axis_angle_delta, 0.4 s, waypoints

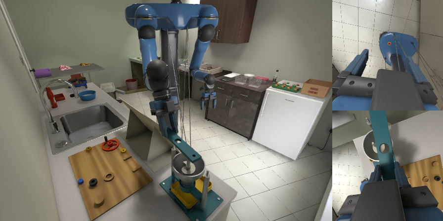R 742 -276 297, 35 9 -93, 25 -97 0, 35. L 227 205 77, 10 0 -99, 0 -100 0, 94. Base. Camera 1199 -422 634, -85 25 -46, 29 96 -2

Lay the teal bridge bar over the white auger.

right position: 1.8 3.2 -1.3; rotation: -0.02 -0.02 1.00 7.5; gripper: 3.0
left position: 0.0 0.0 0.0
base: 0.0 0.0 0.0
